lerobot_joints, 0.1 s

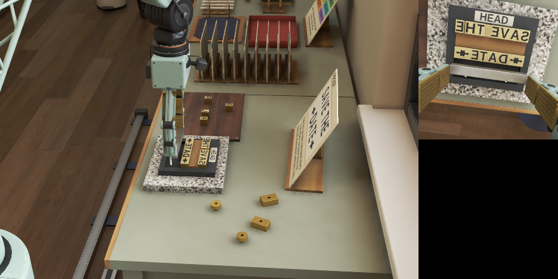R joints 32 28 122 0 31 54, 553 -320 82, -2 1 -100, -100 -8 2, 130. Torso joints 54. Base. Camera -831 -664 923, 84 15 -51, 17 -99 -2
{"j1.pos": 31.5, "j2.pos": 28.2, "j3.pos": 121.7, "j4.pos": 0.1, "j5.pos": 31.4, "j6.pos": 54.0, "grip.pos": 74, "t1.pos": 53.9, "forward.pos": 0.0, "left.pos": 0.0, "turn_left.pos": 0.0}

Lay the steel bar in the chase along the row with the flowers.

{"j1.pos": 31.5, "j2.pos": 28.1, "j3.pos": 122.2, "j4.pos": 0.0, "j5.pos": 29.8, "j6.pos": 54.2, "grip.pos": 69, "t1.pos": 54.0, "forward.pos": 0.0, "left.pos": 0.0, "turn_left.pos": 0.0}
